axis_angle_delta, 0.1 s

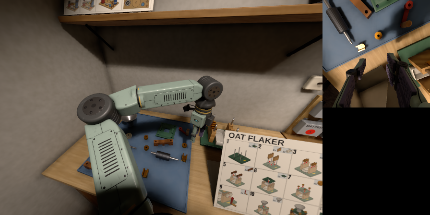R 600 -161 152, 0 0 -100, 74 -68 0, 46. Base. Camera 245 1 550, 83 1 -56, 1 -100 0

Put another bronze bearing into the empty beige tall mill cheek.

position: -1.6 2.0 -1.9; rotation: 0.03 0.02 1.00 9.2
